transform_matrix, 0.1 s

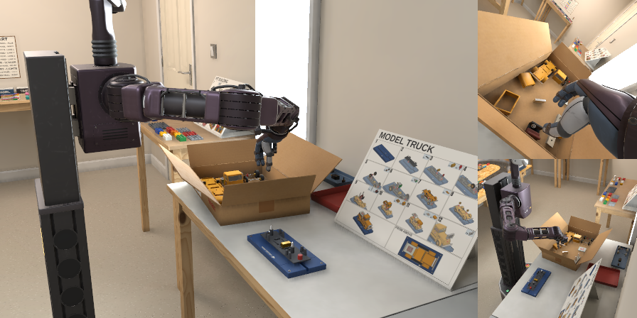R 457 -149 164, 0 2 -100, 5 100 2, 41, tips 13 13 105, 20 66 105, 5 66 105, -8 34 55, -18 33 50. Base. Camera -168 -1348 575, 40 87 -28, 91 -42 -1
matrix: -0.999 0.052 -0.004 0.457 0.052 0.999 0.016 -0.149 0.005 0.015 -1.000 0.164; gripper: 0.041; thumb: 0.013 0.013 0.105; index: 0.020 0.066 0.105; middle: 0.005 0.066 0.105; ring: -0.008 0.034 0.055; little: -0.018 0.033 0.050
base: 0.000 0.000 0.000

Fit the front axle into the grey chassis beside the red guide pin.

matrix: -0.998 0.069 0.001 0.471 0.069 0.997 0.025 -0.094 0.001 0.025 -1.000 0.151; thumb: 0.013 0.012 0.105; ring: -0.008 0.034 0.056
